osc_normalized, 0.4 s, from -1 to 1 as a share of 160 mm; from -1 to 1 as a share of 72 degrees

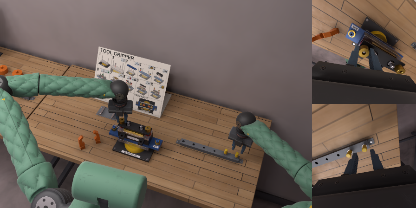R 753 -314 92, 0 0 -100, -14 -99 0, 34. L 655 250 174, 1 0 -100, 31 -95 0, 26. Base. Camera -379 -325 1566, 63 24 -74, 36 -93 0

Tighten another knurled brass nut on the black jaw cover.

[0.000, 0.000, 0.000, 0.000, 0.000, 0.000, 0.39, -0.002, -0.002, -0.001, 0.007, 0.005, -0.660, 1.00, 0.000, 0.000, 0.000]
